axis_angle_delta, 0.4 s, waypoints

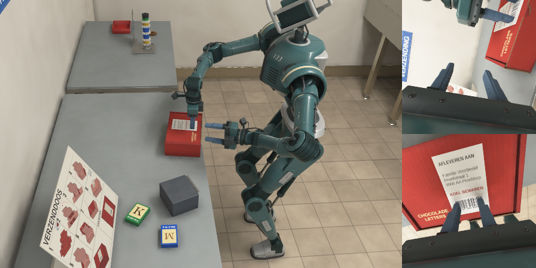R 460 52 881, -1 0 -100, -11 -99 1, 35. L 410 217 956, 94 -32 -6, -6 1 -100, 60. Base. Camera 598 1548 1985, -9 -79 -61, -100 8 4

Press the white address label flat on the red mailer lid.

right position: -0.1 -0.1 0.7; rotation: -0.79 0.48 -0.37 0.7; gripper: 3.6
left position: 0.1 0.0 -0.1; rotation: 0.08 0.98 0.16 0.2
base: 0.0 0.0 0.0
